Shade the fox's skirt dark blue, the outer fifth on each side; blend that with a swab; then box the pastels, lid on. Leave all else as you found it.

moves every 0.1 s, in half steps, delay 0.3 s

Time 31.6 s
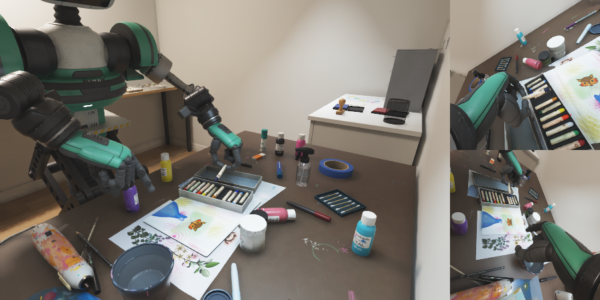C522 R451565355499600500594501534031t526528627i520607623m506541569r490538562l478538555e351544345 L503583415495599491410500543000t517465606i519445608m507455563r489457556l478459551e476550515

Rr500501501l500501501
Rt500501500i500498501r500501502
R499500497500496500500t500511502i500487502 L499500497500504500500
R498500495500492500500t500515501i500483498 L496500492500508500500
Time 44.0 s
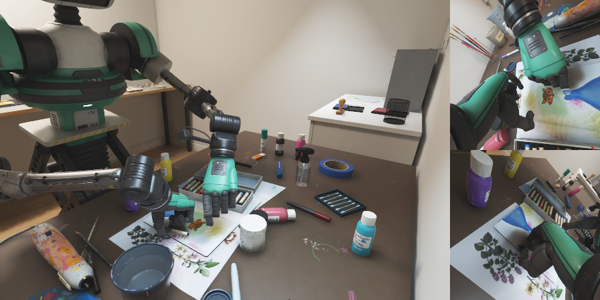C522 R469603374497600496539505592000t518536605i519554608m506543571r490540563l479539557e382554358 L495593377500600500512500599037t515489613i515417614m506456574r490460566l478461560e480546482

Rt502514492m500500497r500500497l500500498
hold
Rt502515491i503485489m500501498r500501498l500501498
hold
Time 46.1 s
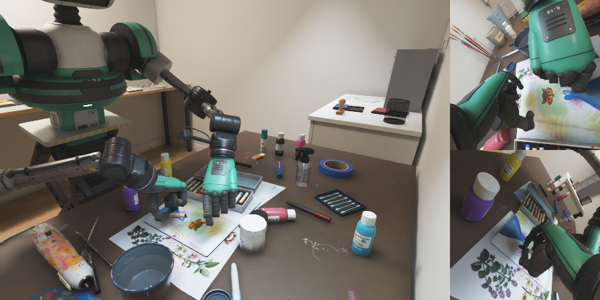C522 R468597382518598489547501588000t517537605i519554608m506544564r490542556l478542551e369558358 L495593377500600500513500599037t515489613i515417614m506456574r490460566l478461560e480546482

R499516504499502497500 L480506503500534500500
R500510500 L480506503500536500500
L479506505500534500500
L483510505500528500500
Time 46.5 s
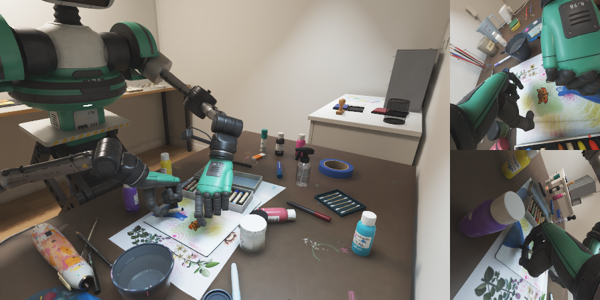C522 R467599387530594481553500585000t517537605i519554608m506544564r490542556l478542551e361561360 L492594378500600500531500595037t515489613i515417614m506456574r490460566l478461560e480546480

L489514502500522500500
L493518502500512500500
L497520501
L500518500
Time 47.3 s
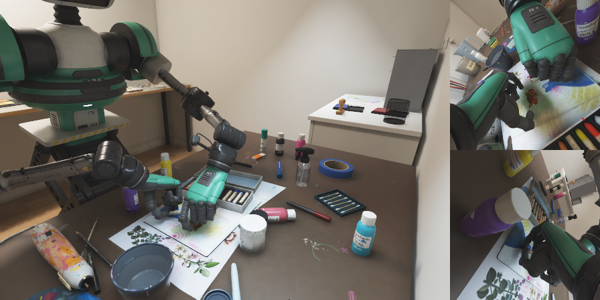C522 R467601387530594481553500585000t517537605i519554608m506544564r490542556l478542551e360561361 L487600379501600500558500582037t515489613i515417614m506456574r490460566l478461560e478546476

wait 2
L499506502
L499510502
L500514500
L500516500
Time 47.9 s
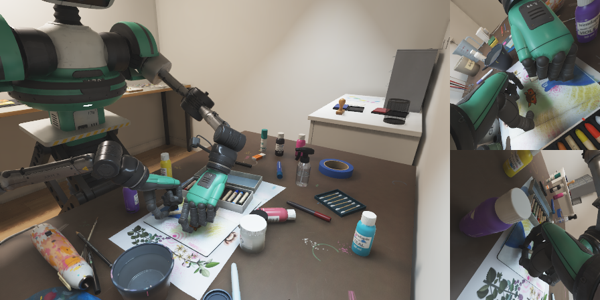C522 R467601387530594481553500585000t517537605i519554608m506544564r490542556l478542551e360561361 L487601379501600500557500582037t515489613i515417614m506456574r490460566l478461560e478546475

Rt504517490i504483487m500501499r499501500 L500518500
L500520500
Lt499500501
L499522502501500503500
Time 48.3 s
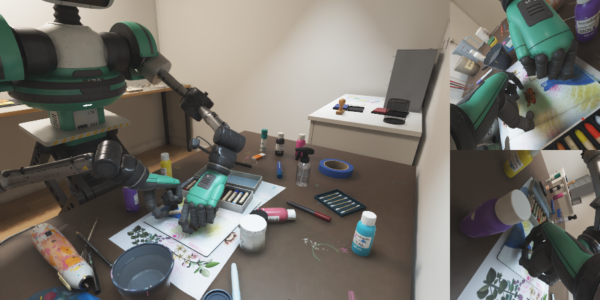C522 R467601387530593481553500585000t517537605i519554608m506544564r490542556l478542551e360561361 L487602379501600499557500582038t515489613i515417614m506456574r490460566l478461560e477546475

Li500499501
Lt499499502
Li500499502
hold
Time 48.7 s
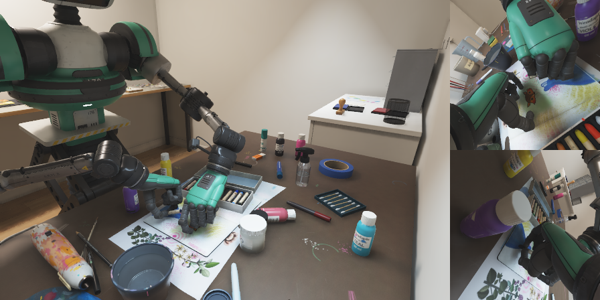C522 R467601387530593481553500585000t518537606i519554608m506545563r489543556l478542551e360561361 L487602379501600500557500582038t515490612i515418613m506456574r490460566l478461560e477546475

hold
R503502499
R503506499
R503508499 Li500497501
R501508498 Li499497501
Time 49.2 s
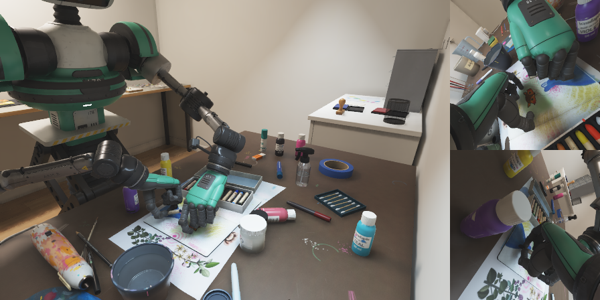C522 R467601387530593481553500585000t518537606i519553608m506545563r489543556l478542551e360561361 L487602378501600500557500582038t515490613i515418614m506456574r490460566l478461560e477546475

R501508498 Lt498498502
R503500499
R501500498 Lt499498502i500497501
Lt499497502
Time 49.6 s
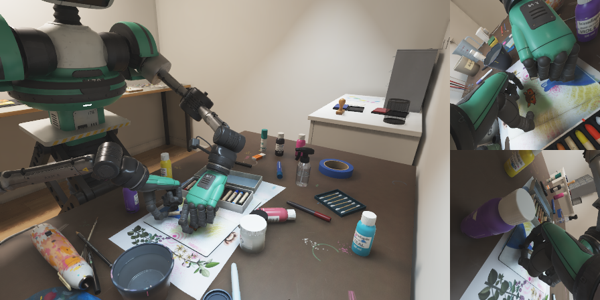C522 R467602387530593481553500585000t518537605i519553608m506545563r489543556l478542551e360561361 L487602379501600500557500582038t515490613i515418614m506456574r490460566l478461560e477546475

Li500496501
hold
hold
R503502497
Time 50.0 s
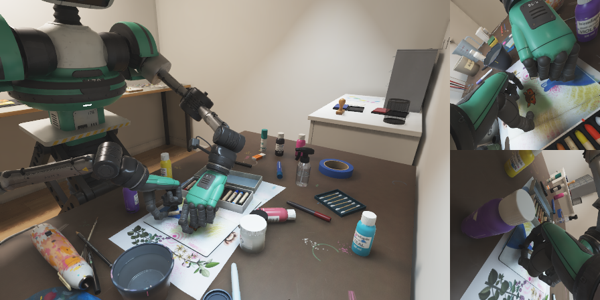C522 R467601387530593481553500585000t518537605i519553608m506545563r489543556l478542551e360561361 L487602379501600500557500582038t515490613i515418614m506456574r490460566l478461560e477546475

hold
R501502496
R495504496 Lt499497502i500496502
R488504498
R483504500
R483504500500500500500
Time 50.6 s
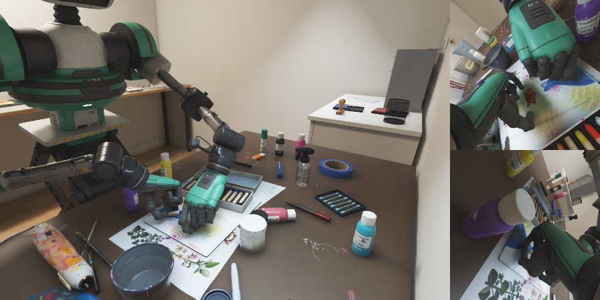C522 R467601387530593481553500585000t518537605i519553608m506545563r489543556l478542551e360561361 L487602379501600500557500582038t515489613i515418614m506456574r490460566l478461560e477546475

R482504502 Lt498497501
R484504503
R483504505 Li499496501
R484504503
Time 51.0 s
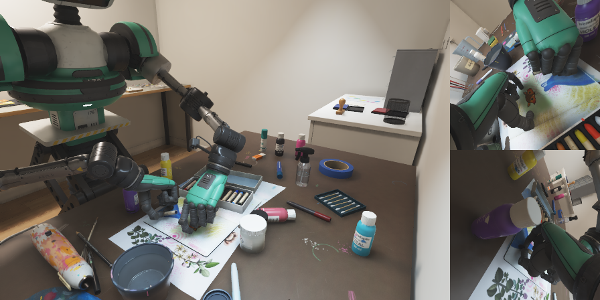C522 R463602388530593481553500585000t518537605i519553608m506545563r489543556l478542551e357561360 L487601379501600500557500582037t515489614i515417615m506456574r490460566l478461560e477546475

R486504497
R491504490 L500522500
R504504489
R515502493 Lt499498501
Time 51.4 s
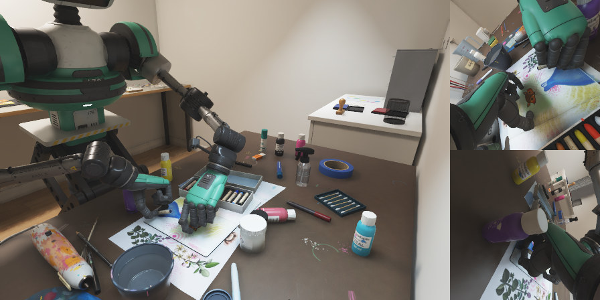C522 R460602389530593481553500585000t518537605i519553608m506545563r489543556l478542551e354560360 L487601379501600499557500582037t515489613i515417615m506456574r490460566l478461560e477547475

R521502495t501517491 Li500496501
R522504493 Li500496500
R521502495
R521502495
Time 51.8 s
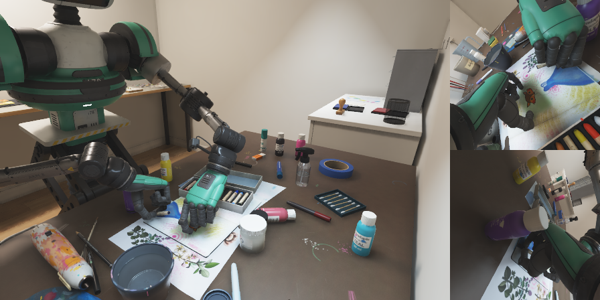C522 R460602388530593481553500585000t518537605i519553608m506545563r489543556l478542551e354560360 L487601379501600499557500582037t515489613i515417615m506456574r490460566l478461560e477547475

R523502496
R524504498
R524504498 Lt500498501
R524504498 Li501498501
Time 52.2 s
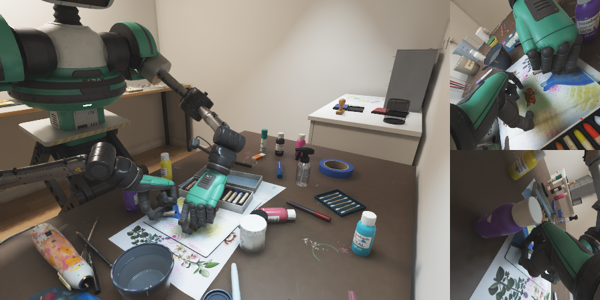C522 R464602387530593481553500585000t518537605i519554608m506545563r489543556l478542551e358560360 L487602379501600500557500582037t515489613i515416614m506456574r490460566l478461560e477547475

R522502498
R523502496 L499522502
R523502496 L499522502i500499502
R519504494
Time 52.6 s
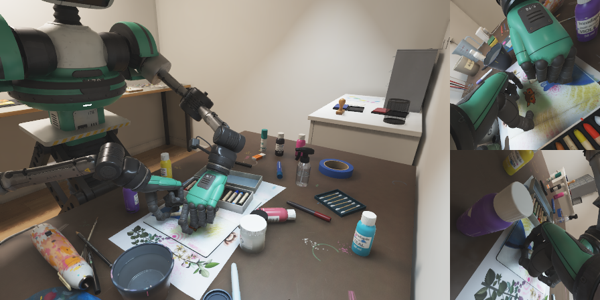C522 R469602387530593481553500585000t517537605i519554608m506545563r489543556l478542551e362561361 L487602379501600500557500582038t515489613i515416614m506456574r490460566l478461560e477546475

R513502494
R504502495 Li500499501
R494504498 Lt499498501
R485504499 Li500499501
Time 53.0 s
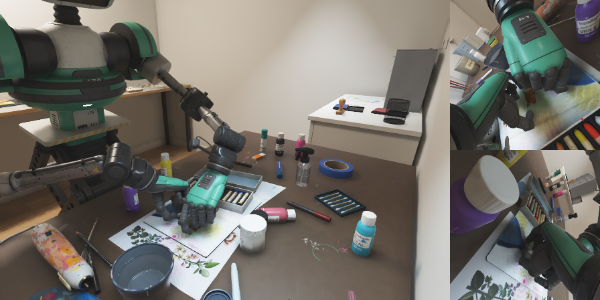C522 R473602386530593481553500585000t517537605i519554608m506545563r489543556l478542551e366561362 L487602379501600499557500582038t515489613i515416614m506456574r490460566l478461560e477547475

R483504500 Li500500501
R482504502
R482504502
R482502502
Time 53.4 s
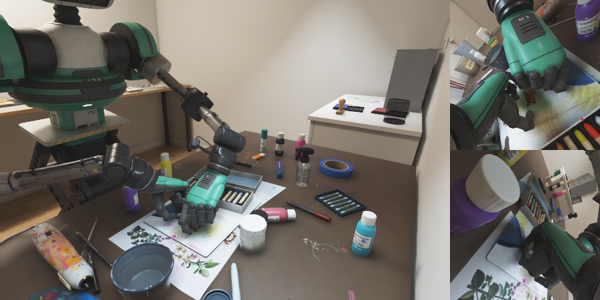C522 R472602386530593481553500585000t517537605i519554608m506545563r489543556l478542551e365561361 L487602379500600499557500582038t515489613i515416614m506456574r490460566l478461560e477547475

R484502503
R484504503
R483504505
R483504505 Li500501501
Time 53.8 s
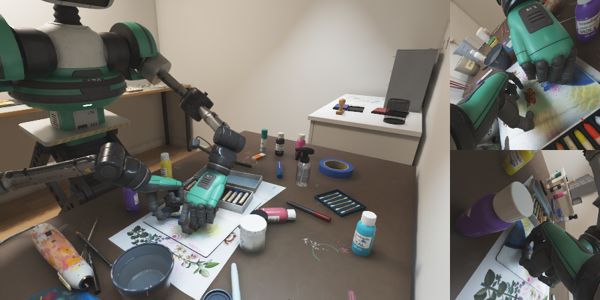C522 R468602387530593481553500585000t516537605i519554608m506545563r489543556l478542551e361561361 L487602379500600499557500582038t515489613i515416614m506456574r490460566l478461560e477547475

R485504505
R485504505
R485504505
R485504505 Lt500497500
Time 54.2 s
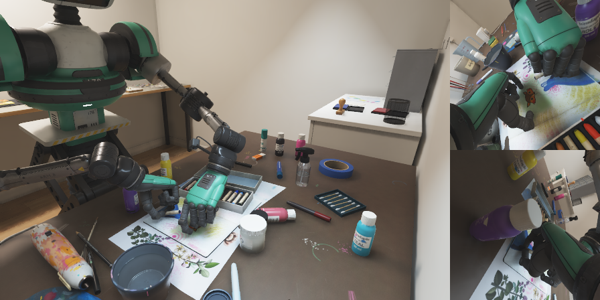C522 R464602388530593481553500585000t516537605i519554608m506545563r489543556l478542551e358561360 L487602378500600499557500582038t515489613i515416614m506456574r490460566l478461560e477547475

hold
Li500501501
hold
Rt504516491i504482486
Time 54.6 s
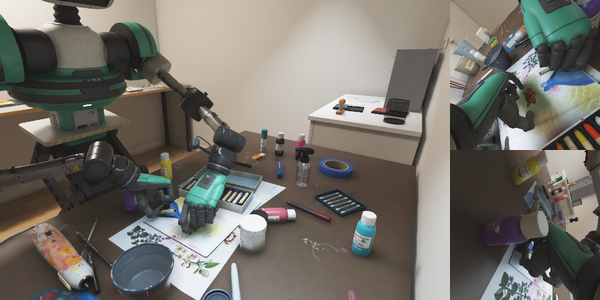C522 R460602390530593481553500585000t516537605i519554608m506545563r489543556l478542551e354560360 L487602378500600499557500582038t515489613i515417614m506456574r490460566l478461560e477547475

L501524503
R501502498 Lt501499501
R501496498
R503490499
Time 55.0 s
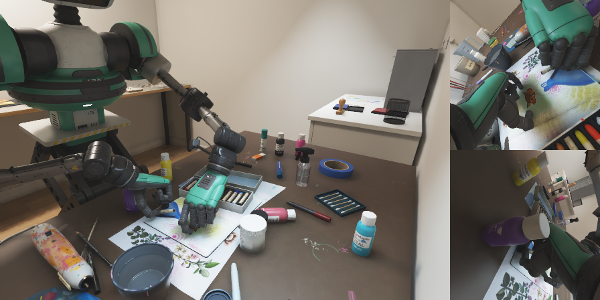C522 R460602390530593481553500585000t516537605i519554608m506545563r489543556l478542551e354560360 L487602378500600499557501582036t514488612i515417614m506456574r490460566l478461560e477547475

R504480501500508500500 Lt501499501
R504472506500516500500
R507474511500526500500 Li500500502
R508478512498532499500
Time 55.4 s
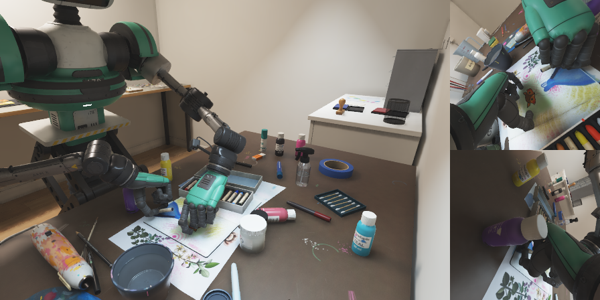C522 R460601390530593481553500585000t517537605i519554608m506545563r489543556l478542551e354560360 L487602378500600499558501582036t515488612i515417614m506456574r490460566l478461560e477547475

R508484512498536499500
R509488510498538499500
R511492506500538500500
R509494503500536500500
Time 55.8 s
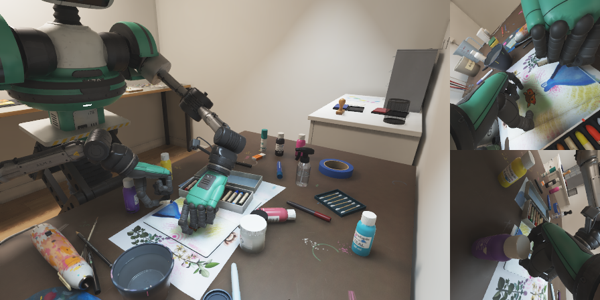C522 R461595392526593475567501574000t517537605i519554608m506545563r489543556l478542551e354562363 L487602378500600499558501582036t515488612i515418614m506456574r490460566l478461560e477547475

R509494503498536499500
R509494505497536501500 Li500499502
R509494505497536501500
R509494503498536499500
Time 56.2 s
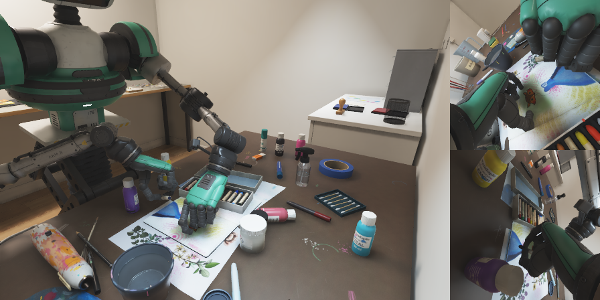C522 R462593393519593469585500553000t517537605i519553608m506545563r489543556l478542551e356567370 L487602378500600499558501582036t515488612i515418614m506456574r490460566l478461560e477547475

R509496503498538499500
R509498503499538502500
R509498503499536502500
R508500501498536499500
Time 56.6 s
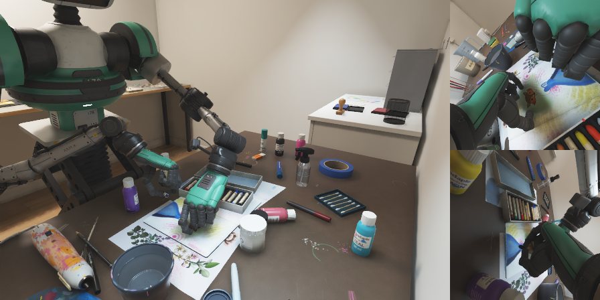C522 R463591394510593464596501528000t517537606i519553608m506545563r489543556l478542551e360571379 L487602378500600499558501582036t515488612i515418614m506456574r490460566l478461560e477547475

R506504500498536499500e526504529
R506504500497536501500e531500514 Lt500499501
R506502500497536501500 Li500499502
R506504500498536499500
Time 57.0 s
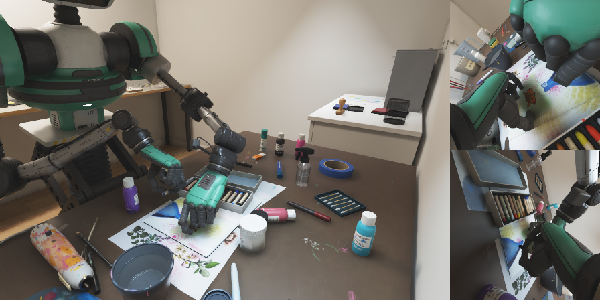C522 R464591395499592462600501500000t517537606i519553608m506545563r489543556l478542551e366574388 L487602378500600498558501582036t515488612i515418614m506456574r490460566l478461560e477547475

R506504500500536500500 Li500498502
R506504500499536502500
R508508496497536501500e531496524
R507512494498536499500
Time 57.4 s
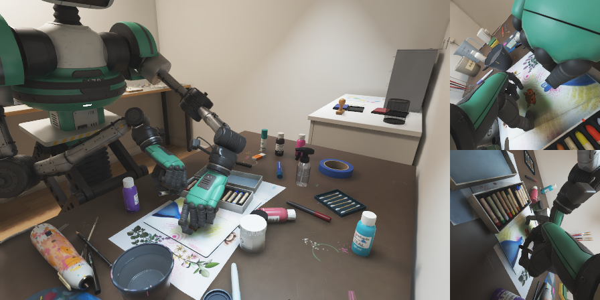C522 R465591395489592462596500473000t517537606i519553608m506545563r489543556l478542551e372574393 L487602378500600498557501582036t515488612i515418614m506456574r490460566l478461560e477547475

R505518491500536500500
R503522491500536500500e527494514 Lt499499501
R503526491497530501500e524492494
R503528491497520501500e519492484
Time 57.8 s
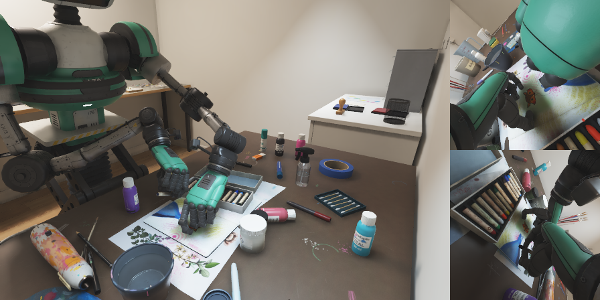C522 R466593395479592466585500448000t517537606i519553608m506545563r489543556l478542551e378573399 L487602378500600498557502582036t515488612i515417614m506456574r490460566l478461560e477547475

R505526493500510500500e511496481
R503522497502504501500e504498482
R501514498e502498490 Lt499500501
hold
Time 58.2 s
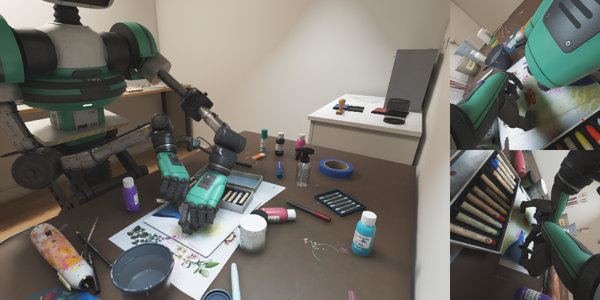C522 R466598394472591470572499430000t517537606i519553608m506545563r489543556l478542551e383572399 L487602378500600498557502582036t515488612i515417614m506456574r490460566l478461560e477547475

hold
Li500497502
Li500497501
R503502497
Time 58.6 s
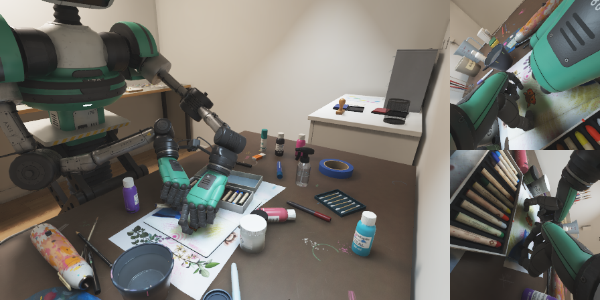C522 R466601394471591471571500429000t517537606i519553608m506545563r489543556l478542551e384572396 L487602378500600498557502582036t514488612i515417614m506456574r490460566l478461560e477547475

R504502495
L500522504
hold
L500524504i501498502
hold
R503502499
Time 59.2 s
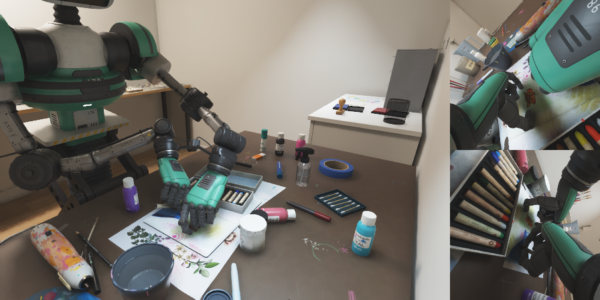C522 R466601393471591471571500429000t517537606i519553608m506545563r489543556l478542551e384572396 L487602378500600499557501582036t514488612i515417614m506456574r490460566l478461560e477547475

R503506499 Lt500501501
R503508499 Lt499501501
R501510498
R501502498t504516492 Lt499502501
hold
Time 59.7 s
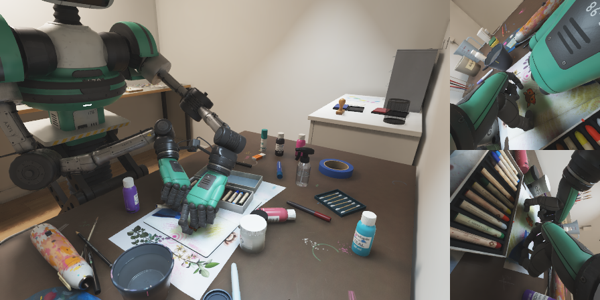C522 R466601393471591471571500429000t517537606i519553608m506545563r489543556l478542551e384572396 L487602378500600498557501582036t514488612i515417614m506456574r490460566l478461560e477547475

hold
hold
hold
hold
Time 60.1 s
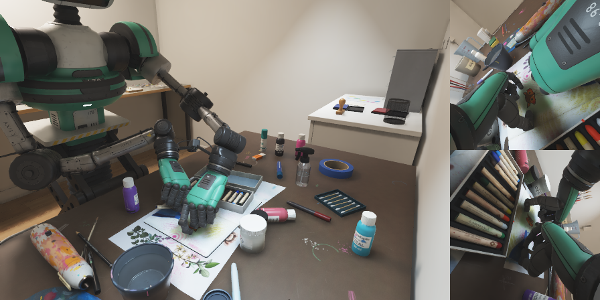C522 R466601393471591471571500429000t518537606i519553608m506545563r489543556l478542551e384572396 L487602378500600498557501582036t514488612i515417614m506456574r490460566l478461560e477547475

hold
hold
Li500498503
hold
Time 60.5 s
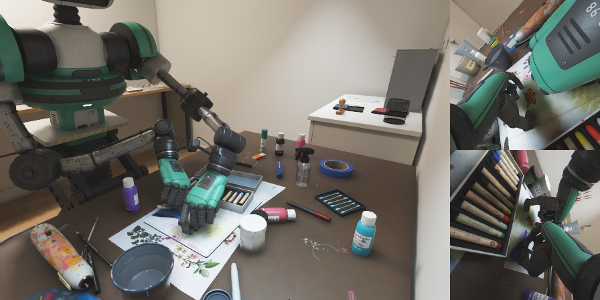C522 R466601393471591471571500429000t518537606i519553608m506545563r489543556l478542551e384572396 L487602378500600498557501582036t514488612i515417614m506456574r490460566l478461560e477547475

L500524504
R503502499 Li500497502
hold
hold
